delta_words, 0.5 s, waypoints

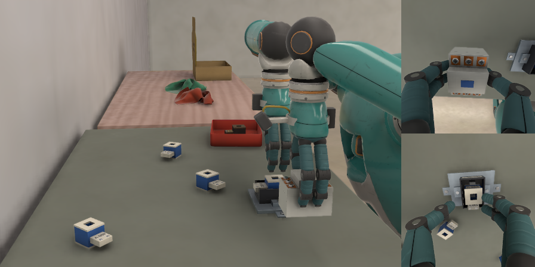R 144 300 927, -1 100 -3, 6 -3 -100, 45, tips 0 -31 145, 12 31 147, -12 31 147. L 164 287 727, 0 100 -2, -7 2 100, 47, tips 0 32 145, 12 -32 146, -12 -32 146. Base. Camera 1237, 0 26 97, 100 1 0

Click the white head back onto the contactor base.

R left 22 up 16 away 111 tipaway 0 open 6t500496500i500503500m500503500 L left 10 up 7 away 101 tipaway 0 close 15t500469489i500526492m500526493 B500500500
